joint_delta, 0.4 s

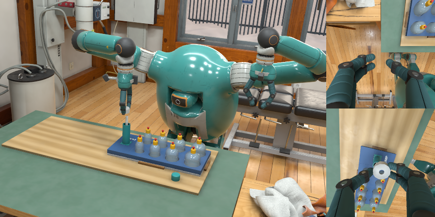R joints 134 65 -80 104 113 -95 -130, 477 -129 173, -4 -2 -100, -94 -34 4, 29, tips 0 -23 144, 12 23 146, -12 24 146. L joints 146 111 -77 127 -55 110 -38, 331 338 242, 0 0 -100, 0 -100 0, 24, tips 0 21 145, 12 -20 146, -12 -20 146. Torso joints 338. Base. Camera 1638 483 690, -87 -34 -36, -39 92 6

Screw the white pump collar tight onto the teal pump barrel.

R494471504472494501474485t500523491i500480494m500481494 L500501500500500500500499t500500500i500500500m500499500 B500500500
